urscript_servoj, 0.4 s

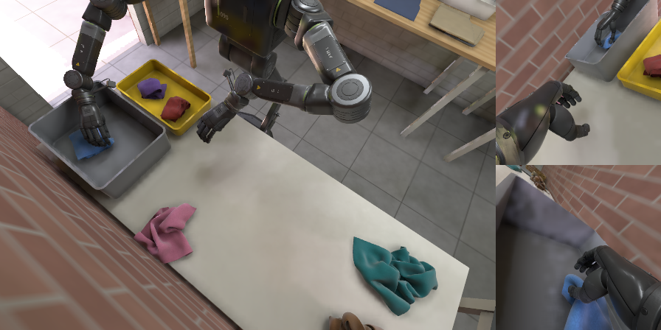R joints 73 36 -108 51 -3 36 78, 615 -194 54, 21 33 -92, 49 78 39, 37, tips 15 21 125, 21 73 126, 4 73 125, -13 73 121, -27 75 109. L joints 96 55 -123 138 21 -56 87, 374 139 148, 14 -6 -99, -91 38 -15, 50, tips 15 -14 124, 21 -79 125, 4 -79 125, -13 -80 122, -27 -82 110. Torso joints 350. Base. Camera 709 492 892, -38 -20 -90, -60 80 7
servoj([1.2818, 0.6220, -1.8856, 0.8874, -0.0570, 0.6300, 1.3654]) # right
rq_move(157) # right
set_thumb([0.015, 0.021, 0.125]) # right
set_index([0.021, 0.073, 0.126]) # right
set_middle([0.004, 0.073, 0.125]) # right
set_ring([-0.013, 0.073, 0.121]) # right
set_little([-0.027, 0.075, 0.109]) # right
servoj([1.6826, 0.9588, -2.1474, 2.4018, 0.3622, -0.9759, 1.5232]) # left
rq_move(123) # left
set_thumb([0.015, -0.014, 0.124]) # left
set_index([0.021, -0.079, 0.125]) # left
set_middle([0.004, -0.079, 0.125]) # left
set_ring([-0.013, -0.080, 0.122]) # left
set_little([-0.027, -0.082, 0.110]) # left
set_torso([0.350])
set_base([0.000, 0.000, 0.0000])

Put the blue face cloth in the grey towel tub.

servoj([1.2860, 0.6164, -1.8878, 0.8885, -0.0582, 0.6253, 1.3718]) # right
rq_move(135) # right
set_thumb([0.015, 0.017, 0.125]) # right
set_index([0.021, 0.077, 0.126]) # right
set_middle([0.004, 0.077, 0.125]) # right
set_ring([-0.013, 0.078, 0.121]) # right
set_little([-0.027, 0.080, 0.109]) # right
rq_move(122) # left
set_base([0.000, 0.000, 0.0002])
